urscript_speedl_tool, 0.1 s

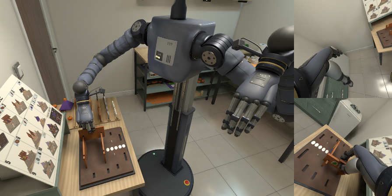R -270 601 630, 0 100 0, 35 0 -94, 2, tips 15 37 124, 23 55 125, 7 54 125, -10 43 56, -22 41 51. L 258 284 358, 0 100 0, 74 0 68, 96, tips 15 12 123, 21 -106 124, 4 -106 125, -13 -107 122, -28 -104 102. Base. Camera 731, 2 54 84, 100 -3 0

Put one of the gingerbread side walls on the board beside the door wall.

speedl(in_tool([-0.001, 0.000, 0.032, 0.00, 0.00, 0.00]), a=5) # right
rq_move(255) # right
set_thumb([0.000, 0.000, 0.000]) # right
set_index([0.000, 0.000, 0.000]) # right
set_middle([0.000, 0.000, 0.000]) # right
set_ring([0.000, 0.000, 0.000]) # right
set_little([0.000, 0.000, 0.000]) # right
speedl(in_tool([0.000, 0.000, 0.000, 0.00, 0.00, 0.00]), a=5) # left
rq_move(0) # left
set_thumb([0.000, 0.000, 0.000]) # left
set_index([0.000, 0.000, 0.000]) # left
set_middle([0.000, 0.000, 0.000]) # left
set_ring([0.000, 0.000, 0.000]) # left
set_little([0.000, 0.000, 0.000]) # left
set_base([0.000, 0.000, 0.00])
